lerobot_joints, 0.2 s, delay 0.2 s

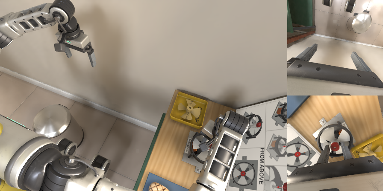R joints 37 86 -30 81 -95 96 -167, 366 -572 87, 0 0 -100, 34 94 0, 37. L joints 100 14 -74 84 -82 109 -108, 439 24 226, 0 0 -100, 0 100 0, 110. Torso joints 237. Base. Camera 73 -409 749, 50 20 -84, 41 -91 2
{"right_j1.pos": 37.5, "right_j2.pos": 85.5, "right_j3.pos": -30.4, "right_j4.pos": 81.0, "right_j5.pos": -94.6, "right_j6.pos": 96.5, "right_j7.pos": -167.1, "right_grip.pos": 33, "left_j1.pos": 99.8, "left_j2.pos": 14.2, "left_j3.pos": -73.8, "left_j4.pos": 83.7, "left_j5.pos": -82.1, "left_j6.pos": 109.4, "left_j7.pos": -107.7, "left_grip.pos": 100, "t1.pos": 237.1, "forward.pos": 0.0, "left.pos": 0.0, "turn_left.pos": 0.0}

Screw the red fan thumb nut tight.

{"right_j1.pos": 37.3, "right_j2.pos": 85.5, "right_j3.pos": -30.2, "right_j4.pos": 81.0, "right_j5.pos": -94.7, "right_j6.pos": 96.5, "right_j7.pos": -150.0, "right_grip.pos": 0, "left_j1.pos": 99.8, "left_j2.pos": 14.2, "left_j3.pos": -73.8, "left_j4.pos": 83.7, "left_j5.pos": -82.1, "left_j6.pos": 109.4, "left_j7.pos": -107.7, "left_grip.pos": 100, "t1.pos": 237.1, "forward.pos": 0.0, "left.pos": 0.0, "turn_left.pos": 0.0}
